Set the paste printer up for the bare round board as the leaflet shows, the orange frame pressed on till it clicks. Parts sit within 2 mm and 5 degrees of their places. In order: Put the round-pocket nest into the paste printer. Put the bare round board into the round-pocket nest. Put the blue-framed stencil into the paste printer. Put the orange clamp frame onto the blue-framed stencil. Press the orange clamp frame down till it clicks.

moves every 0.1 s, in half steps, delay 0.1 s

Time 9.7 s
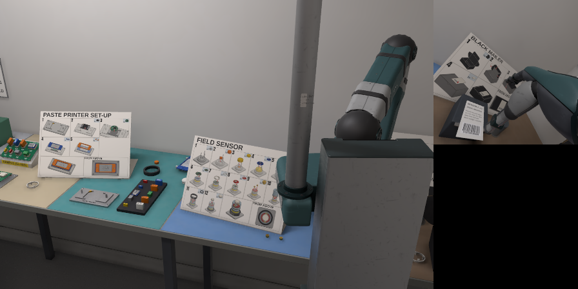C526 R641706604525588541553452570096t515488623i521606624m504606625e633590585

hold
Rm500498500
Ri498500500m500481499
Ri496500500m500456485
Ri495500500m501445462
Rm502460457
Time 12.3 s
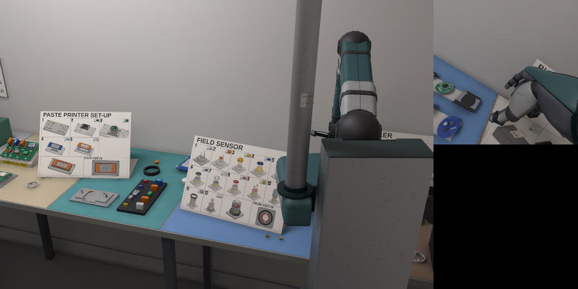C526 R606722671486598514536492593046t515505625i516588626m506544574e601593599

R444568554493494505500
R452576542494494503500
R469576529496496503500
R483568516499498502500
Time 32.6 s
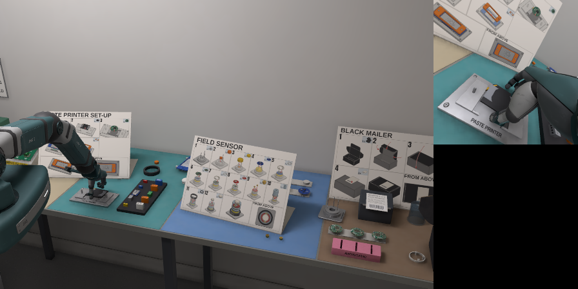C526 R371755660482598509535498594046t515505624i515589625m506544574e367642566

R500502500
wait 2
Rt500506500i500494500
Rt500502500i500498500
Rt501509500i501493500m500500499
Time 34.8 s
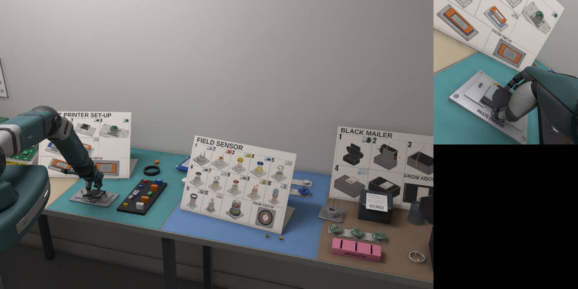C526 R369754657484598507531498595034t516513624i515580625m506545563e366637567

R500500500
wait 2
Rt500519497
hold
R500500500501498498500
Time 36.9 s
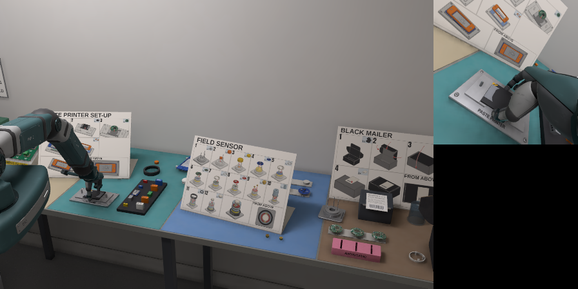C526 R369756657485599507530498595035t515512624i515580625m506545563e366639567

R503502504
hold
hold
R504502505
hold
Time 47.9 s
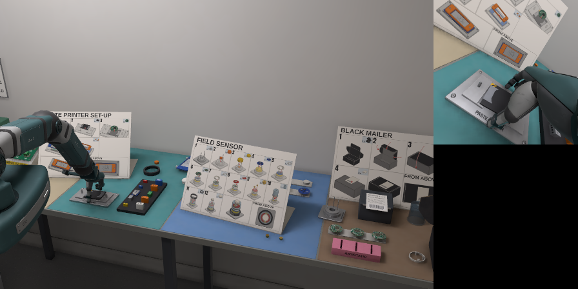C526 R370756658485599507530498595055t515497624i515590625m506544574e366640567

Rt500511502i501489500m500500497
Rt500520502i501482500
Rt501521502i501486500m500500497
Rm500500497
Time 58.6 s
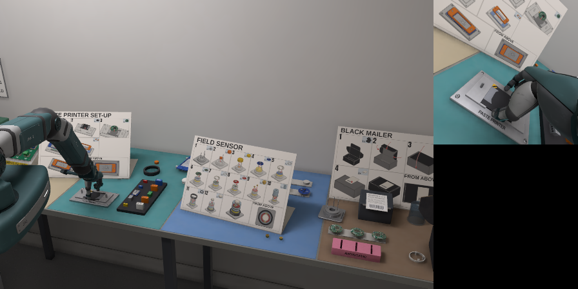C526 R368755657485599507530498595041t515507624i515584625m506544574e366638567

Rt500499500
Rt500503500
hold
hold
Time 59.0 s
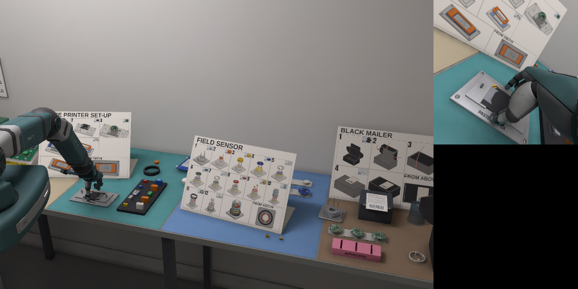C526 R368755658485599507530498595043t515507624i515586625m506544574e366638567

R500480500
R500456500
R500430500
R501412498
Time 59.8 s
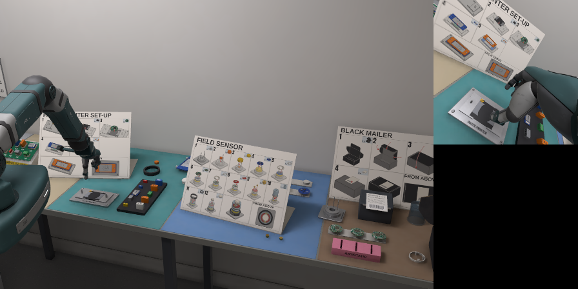C526 R369723657486599507529497596043t515507624i515586625m506544574e366608565

R511392497498496495500
R513392498498494495500
R517394498498494492500
R523396494497492489500
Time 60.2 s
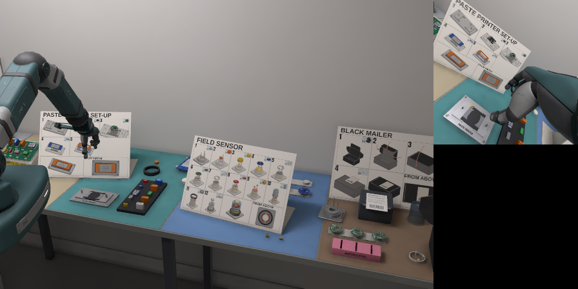C526 R373700657490599506525497597043t515507624i515586625m506544574e367590559

R532400492496488486500
R539408491497486485500
R541438491495484484500
R536470492496486486500
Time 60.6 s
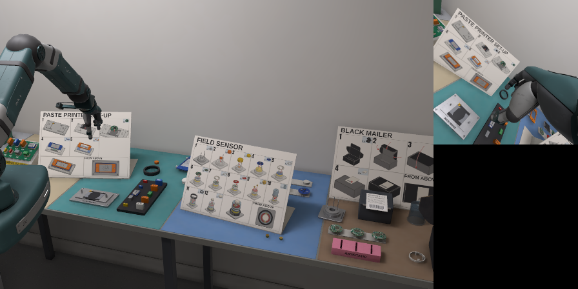C526 R381681654501600503514497599043t515507624i515586625m506544574e369579552

R522490496498492492500
hold
R500498500
hold
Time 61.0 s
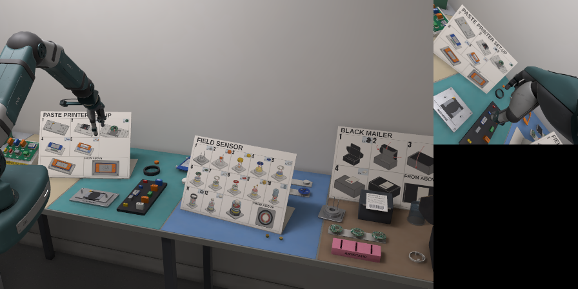C526 R383680654505600502511498599043t515507624i515586625m506544574e370578552

hold
Rt500498501i500503501
Rt500492501i500509501
Rt500486500i500515499
Rt501484498i501515498
hold
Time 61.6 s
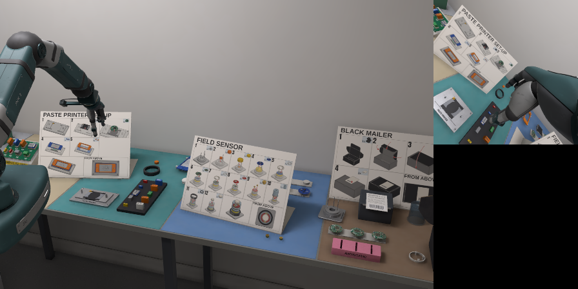C526 R383680654505600502511498599056t515499625i515596626m506544574e370579552

hold
hold
hold
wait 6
B503500500
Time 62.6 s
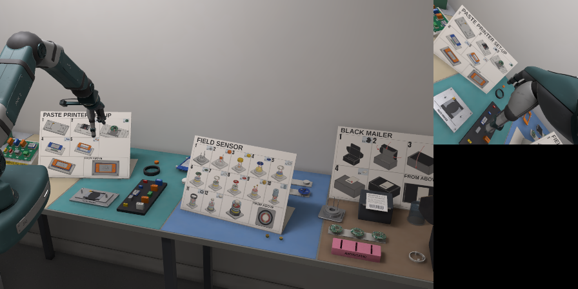C526 R383680654505600502511498599071t516488623i515605624m506544574e370579552

B508500501
B513500503
B518500504
B523500504
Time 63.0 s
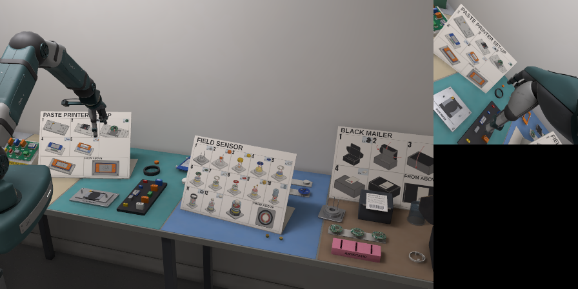C526 R386680654505600502511498599071t516488623i515605624m506544574e372579552

B528500505
B532500506
B536500507
B541500508
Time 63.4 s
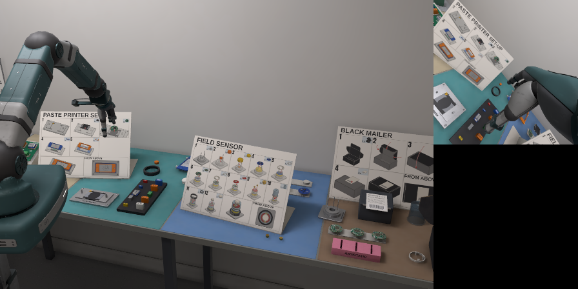C526 R397680654505600502509498600071t516488623i515605624m506544574e387579552

B545500509
B549501509
B552501510
B556501509
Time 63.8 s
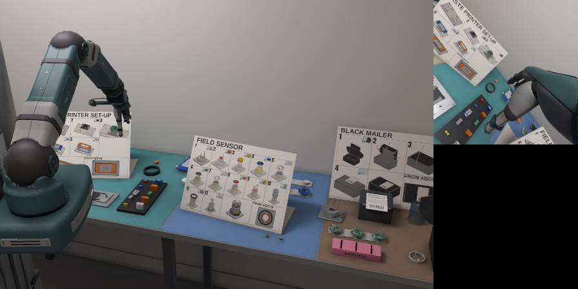C526 R412680655504600502506498600071t516488623i515605624m506544574e406579553

B559500509
B562501510
B564501512
B567501511
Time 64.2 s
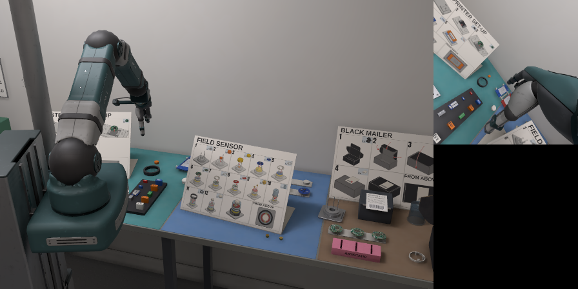C526 R430680657504600502504498600071t516488623i515605624m506544574e424579554

B569501511
B571501512
B572501512
B573501512
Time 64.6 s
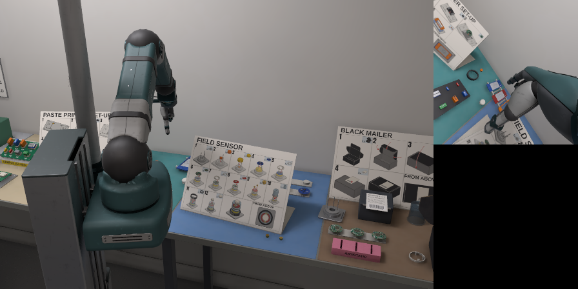C526 R457680660504600502499498600071t516488623i516605624m506544574e459579557

B574501513
B575501513
B575501513
B574501513
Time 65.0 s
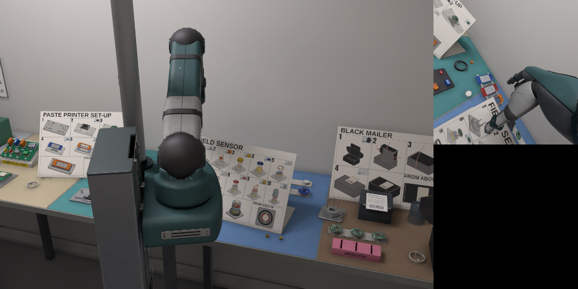C526 R482680664504600502495498600071t516488623i516605624m506544574e488579561

B573501513
B573501512
B572501512
B570501512
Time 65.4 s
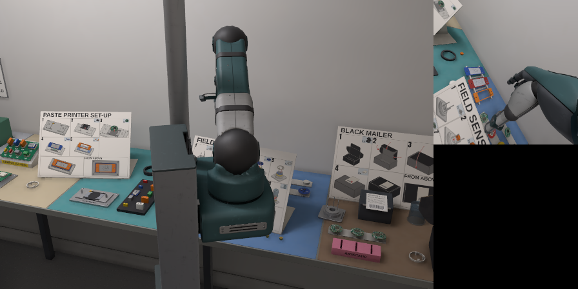C526 R507680668504600503491498600071t516488623i516605624m506544574e517579566

B568501512
B566501511
B564501511
B561500510
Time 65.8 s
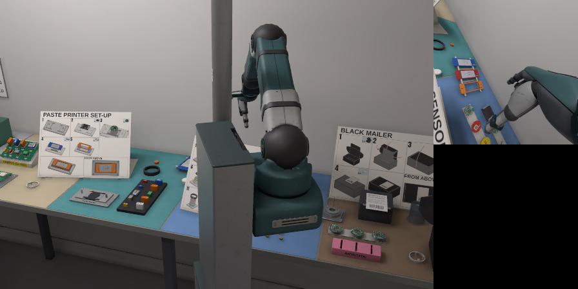C526 R527680673504600503488498599071t516488623i516605624m506544574e537579570

B558500509
B555500510
B551501511
B547501510
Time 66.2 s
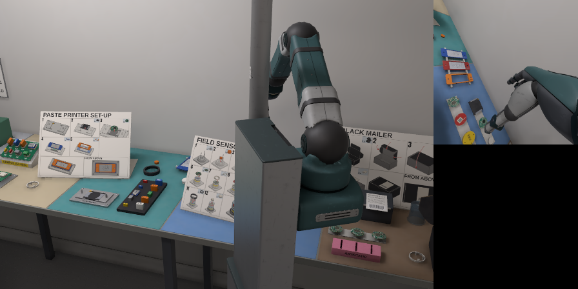C526 R549680679504600503485498599071t516488623i516605624m506544574e565579577

B543500507
B540500505
B535500506
B530500506
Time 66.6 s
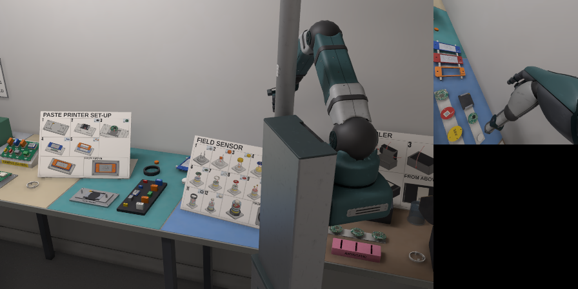C526 R563680683504600503483498598071t516488623i516605624m506544574e580579582

B526500505
B522500505
B516500503
B511500502
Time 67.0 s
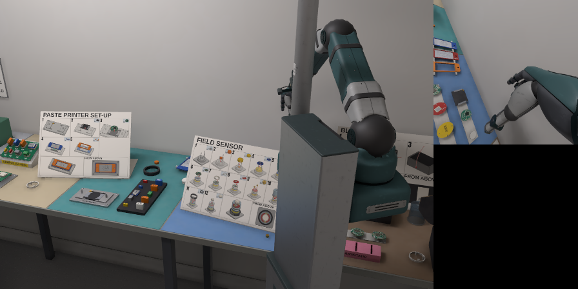C526 R571680686504600503481498598071t516488623i516605624m506544574e589579584

B506500502
hold
hold
hold
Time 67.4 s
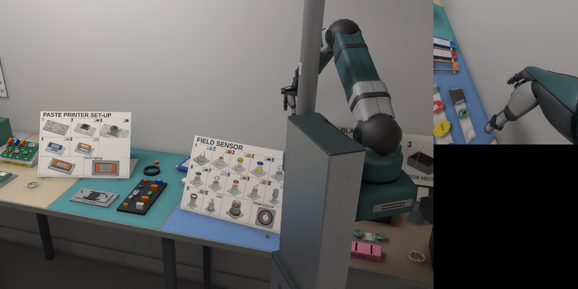C526 R573680686504600503481498598071t516488623i516605624m506544574e590579585

hold
hold
hold
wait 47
R498524504500496496500t500515501i500484501
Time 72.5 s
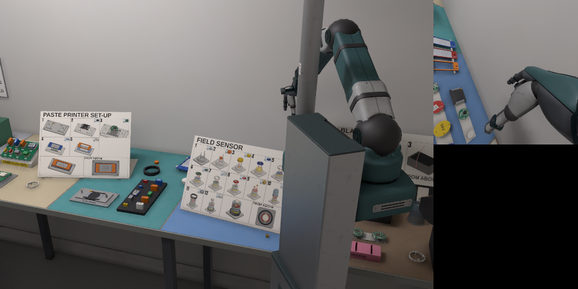C526 R573680686504600503481498598071t516488623i516605624m506544574e590579585

R498550508501492494500t500516500i500484500
R498576508501492494500t499514497i499486495
R499592506501492494500t499510491i500488484
R498600504t500510485i500495492
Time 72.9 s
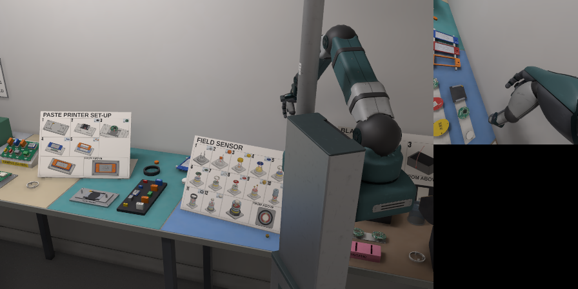C526 R572692688508600503476499597044t515505622i515586622m506544574e589588590

R498600504501496498500t500507489i500497493
R499602502501496498500i500499497
R499602502501498498500t499501501i500496497m500500499
R499600502503498499500t500500498i500499497m499500500
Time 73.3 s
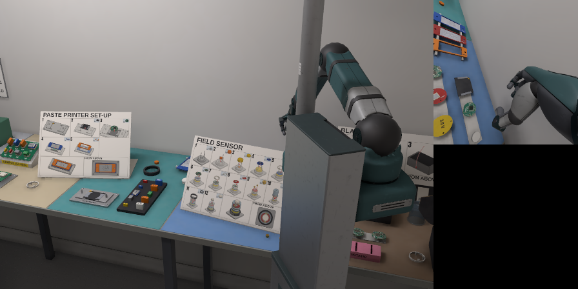C526 R572712689510599504473499596033t515514610i515580612m506544574e588600595

R500600500t500501499i500499500
R500596500t500504498i500497500m500500498
R502590501t500500499i500501499m501500500
R500576500
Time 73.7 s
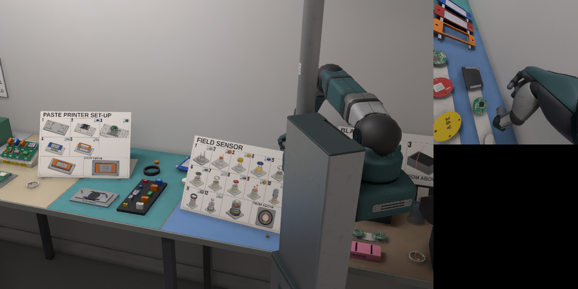C526 R572736689510599504472499596029t515516609i516577610m506544573e587623600

R501562498i500502499m500500501
R501546498
R500534500
R500520500
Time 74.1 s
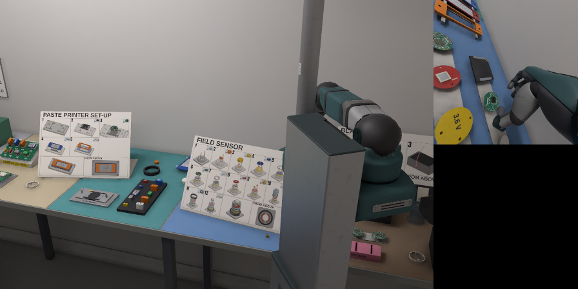C526 R572749689510599505472498596032t515515608i516579609m506544574e587634599

R501512498
R500504500
hold
hold
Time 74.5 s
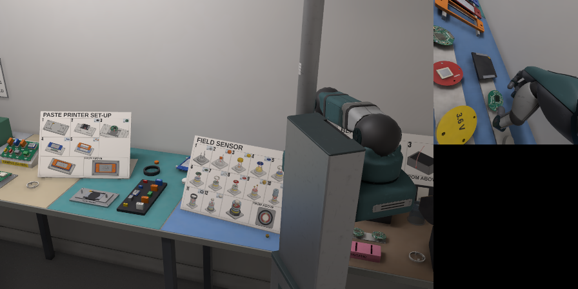C526 R572751689510599505472498596032t515515608i516579609m506544574e587636599

hold
hold
R501514498498498499500
R499526497
R498530499500500500500
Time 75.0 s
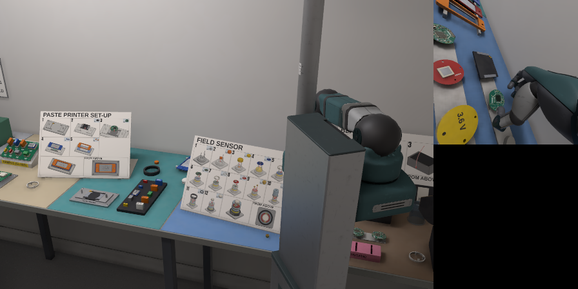C526 R572754689511599504471499596032t515515608i516579609m506544574e587639599

R500528500
R500522500
R500514500
hold
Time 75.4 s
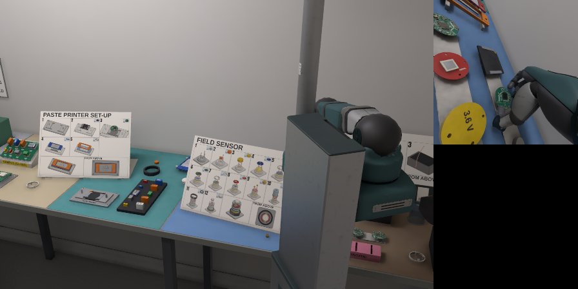C526 R572759689510599504471499596032t515515608i516579609m506544574e587644598

hold
hold
Rt501504498i501495498
hold
Rt501504499i501496499
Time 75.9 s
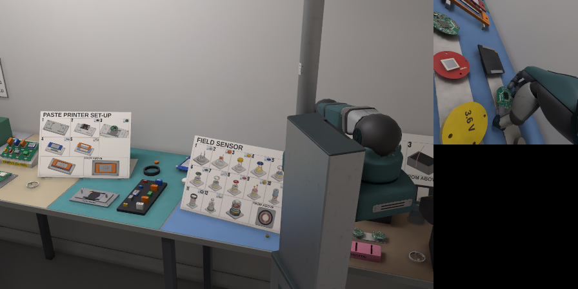C526 R572759689510599504471499596027t516517607i516576607m506544574e588645598

Rt500501500i500499500
Rt500504499i500497499m500500499
Rm500500497
R500492500i500496499
R500474500m500500497
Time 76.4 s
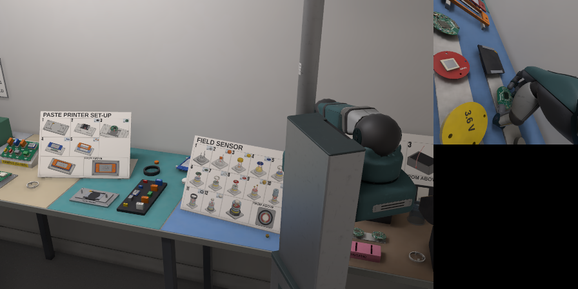C526 R572759689510599504471499596026t516519607i516576608m506544572e587644598

R500450500i501495499m500500497
R501428498m500500497
R504412497
R505402498
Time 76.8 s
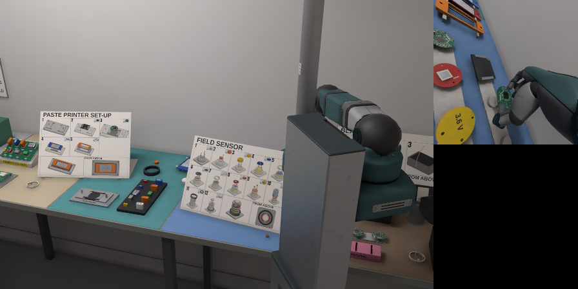C526 R572744689510599505471498596026t516519607i516576608m506544568e587628600

R506398497
R509398496
R512398495500502500500
R514400494
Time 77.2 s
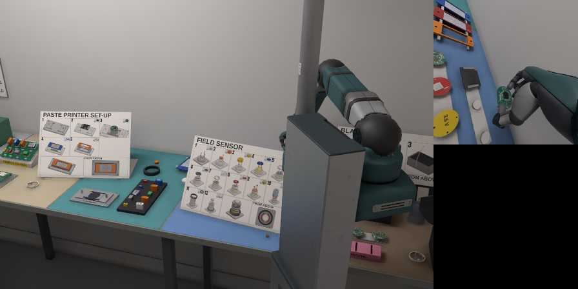C526 R574722688510599505472498596026t516519607i516576608m506544568e588607597

R517400493498502499500
R521400491497504501500
R526402489497506501500
R532404488
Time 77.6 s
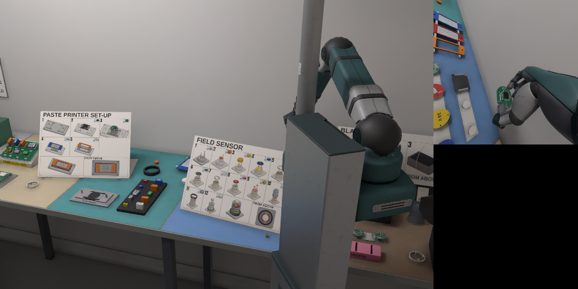C526 R578703686510599505474498597026t516519607i516576608m506544568e590593593

R539410482500506500500
R548416478500508500500
R552434476498508499500
R547460476498508499500
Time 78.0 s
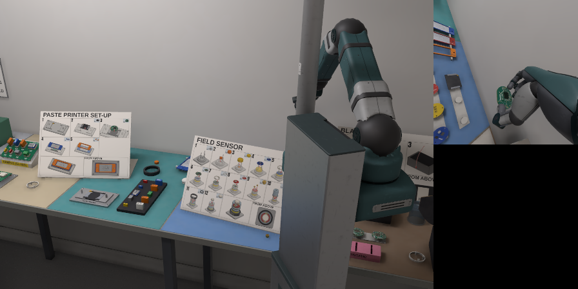C526 R588683681511599504480498598026t516519607i516576608m506544568e596575583

R535482482
R517494493500504500500
R505500498
hold
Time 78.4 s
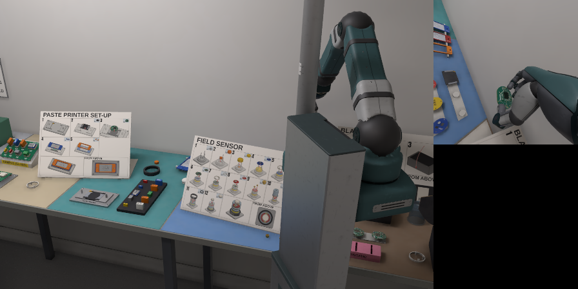C526 R592680679510599503483498599026t516519607i516576608m506544568e597573581

hold
B498500499
B492500497
B484500494
B475500491
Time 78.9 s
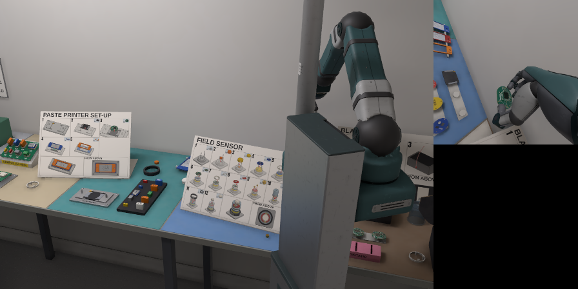C526 R592680679510599503483498599026t516519607i516576608m506544568e596573580

B466500488
B458501484
B451501481
B446501481
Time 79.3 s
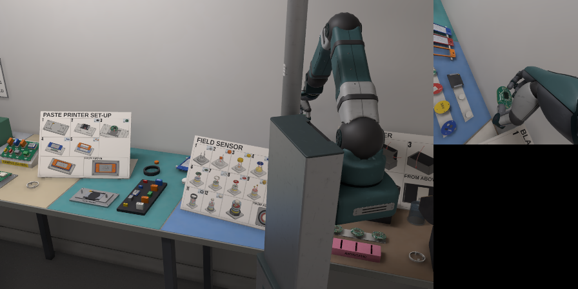C526 R583680674511599503488498599026t516519607i516576608m506544568e581573575

B441501480
R500500500 B436501478
B433501476
B431502475
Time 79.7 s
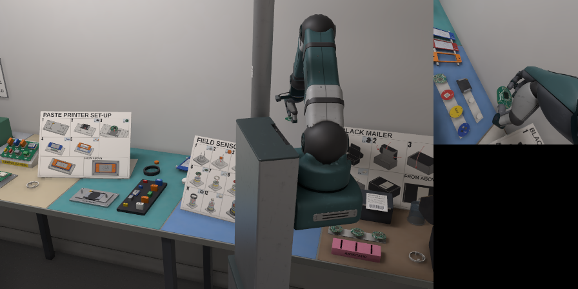C526 R567681668511599502494498600026t516519607i516576608m506544568e559573569

B430502474
B431502476
B432501477
B434501478
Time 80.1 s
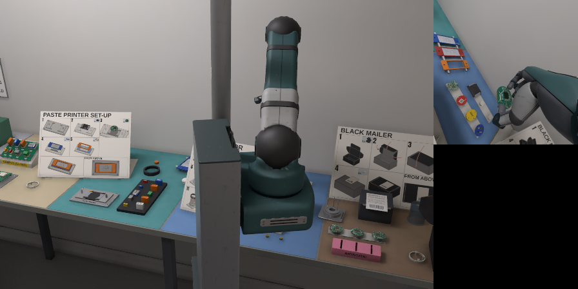C526 R550680662511599501502498600026t516519607i516576608m506544568e534573564

B438501478
B443501479
B448501481
R500500500 B455501483
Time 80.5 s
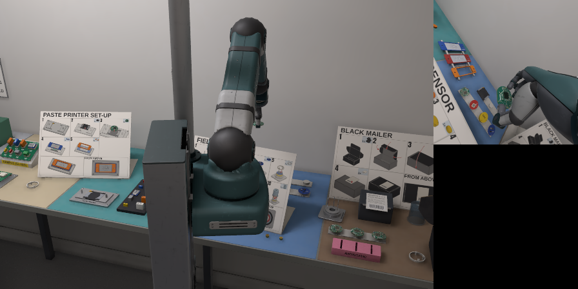C526 R534680657511599501508498600026t516519607i516576608m506544568e512573561

B462501487
B470501490
B478500493
B486500496
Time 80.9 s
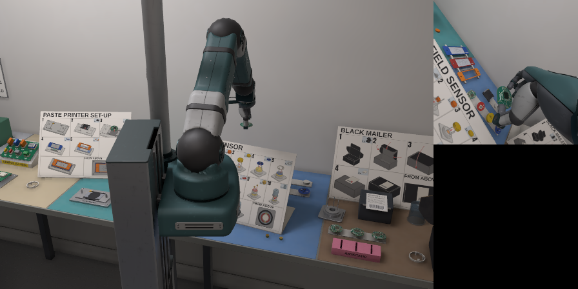C526 R524680655511599500512498599026t516519607i516576608m506544568e501573560

R503500499
B497500498
B494500497
B488500495
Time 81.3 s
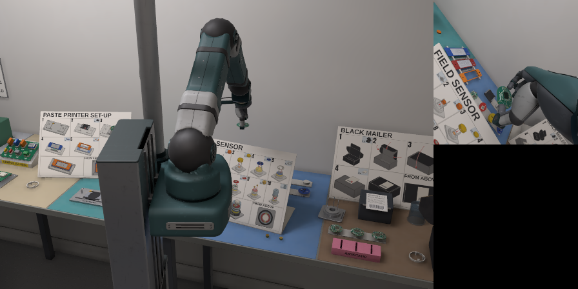C526 R523681655511599500513498599026t516519607i516576608m506544568e498573560

B483500493
B479500492
B474501490
B470501488
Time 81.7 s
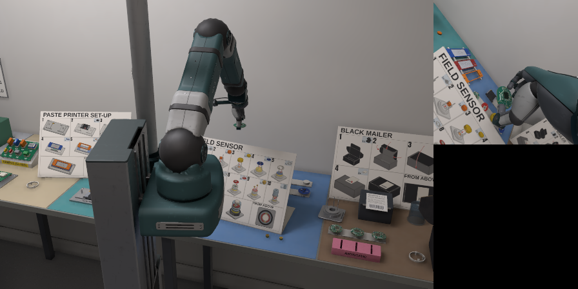C526 R518680654511599500515498599026t516519607i516576608m506544568e491573559

B466501488
B462501488
B457501485
B453501483
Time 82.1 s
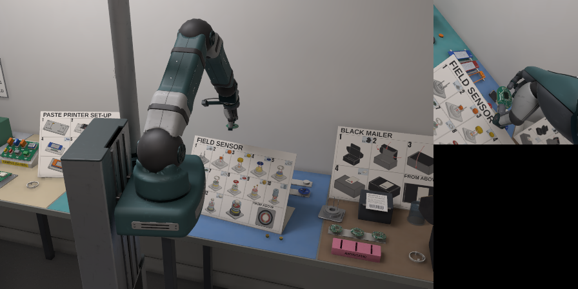C526 R510680653511599499519498598026t516519607i516576608m506544568e477573559

B450501482
B447501480
B443501479
B440501477
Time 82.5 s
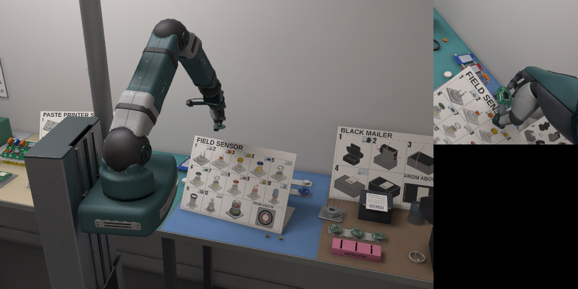C526 R496680651511599499525498597026t516519607i516576608m506544568e458573560

B438502476
R501500498 B435502474
B433502475
B431502475
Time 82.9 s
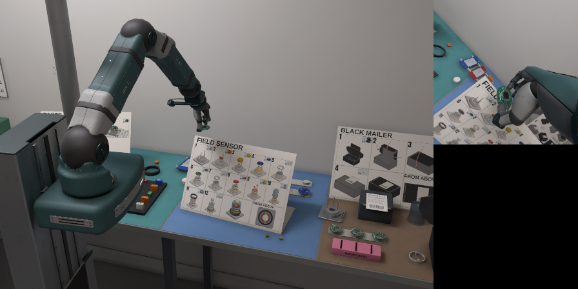C526 R481681650511599498532498595026t516519607i516576608m506544568e435573562

B429502474
B427502473
B427502472
B426502472
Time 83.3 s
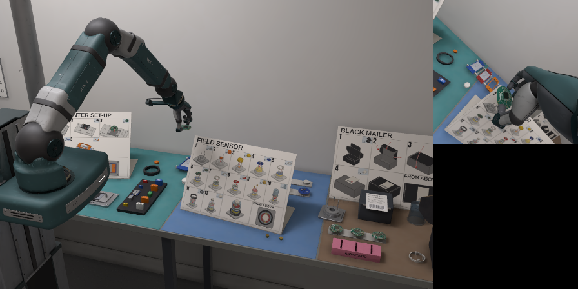C526 R462680651511599497540498592026t516519607i516576608m506544568e409573567

B425502472
B425502472
B425502472
B426502472
